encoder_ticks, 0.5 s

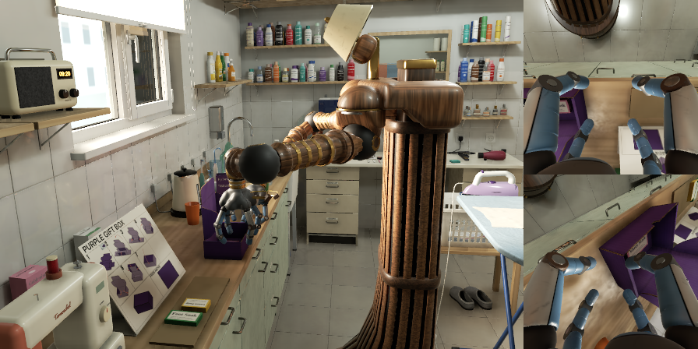R joints 67 87 -121 125 72 -27 40, 566 -149 944, 26 60 -75, 87 19 46, 78, tips 0 -49 179, 49 0 179, 0 49 179, -49 0 179. L joints 59 91 -101 132 83 -81 28, 504 222 1027, 0 -1 -100, -70 71 -1, 109, tips 0 64 179, 65 0 179, 0 -65 179, -64 0 179. Torso joints 399. Base. Camera 125 1763 1631, 18 -96 -23, -98 -18 -3
2812,3034,677,3475,2871,1745,2504,78,0,-49,179,49,0,179,0,49,179,-49,0,179,2721,3083,904,3554,2997,1129,2367,109,0,64,179,65,0,179,0,-65,179,-64,0,179,399,0,0,2048

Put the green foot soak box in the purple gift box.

2808,3027,674,3471,2847,1732,2518,78,0,-49,179,43,-7,178,0,49,179,-49,0,179,2905,3100,897,3457,3023,1147,2065,109,0,64,179,65,0,179,0,-64,180,-64,0,179,401,0,0,2048
